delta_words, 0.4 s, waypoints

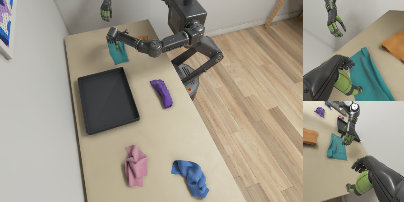R -347 946 1388, -3 98 -17, -21 -18 -96, 50, tips 15 14 124, 21 79 125, 4 79 125, -13 80 122, -27 82 109. L -275 993 1118, -1 100 2, 38 3 -92, 69, tips 15 -5 124, 21 -89 126, 4 -89 125, -13 -89 122, -28 -91 109. Base. Camera 1835, 0 85 52, 100 0 0

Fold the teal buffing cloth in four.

R up 1 away 1 ccw 1 open 1t500500500i500499500m500499500r500500500l500499500 L down 2 away 3 cw 3 open 1t500500500i500500500m500500500r500500500l500500500 B500500500
